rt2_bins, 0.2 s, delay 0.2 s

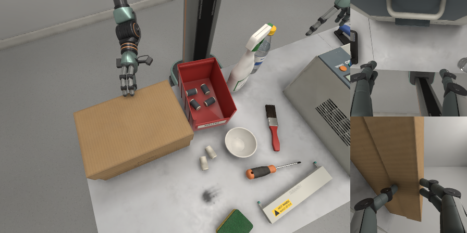R 399 -552 119, 91 -31 -28, 26 -10 96, 45, tips 0 -32 146, 12 30 147, -12 31 147. L 433 237 156, 0 0 -100, 0 -100 0, 126, tips 0 75 145, 12 -74 147, -12 -74 147. Camera 775 -533 662, -39 15 -91, 39 92 -2

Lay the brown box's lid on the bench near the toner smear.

0 128 128 130 128 128 128 197 128 128 128 128 128 128 128 128 128 128 128 128 128 128 128 0 128 128 128 128 128 128 128 128 128
